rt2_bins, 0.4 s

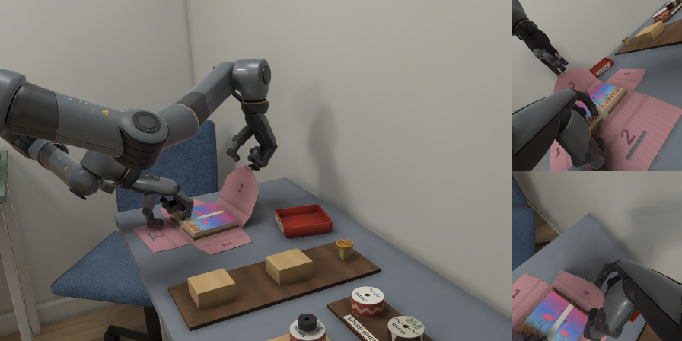R 629 -210 114, -61 5 -79, 79 -9 -61, 23, tips 17 19 108, 26 73 109, 6 44 75, -13 40 66. L 454 -152 5, 17 -9 -98, -89 42 -19, 24, tips 17 -18 108, 27 -74 109, 6 -44 75, -13 -40 67. Base. Camera -35 -1189 511, 55 77 -33, 80 -60 -6

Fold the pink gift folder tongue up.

0 162 125 84 123 83 130 193 128 128 128 128 129 128 128 128 128 128 128 128 128 128 128 128 128 128 188 128 128 128 128 128 128 128 128 128 128 128 128 128 128 128
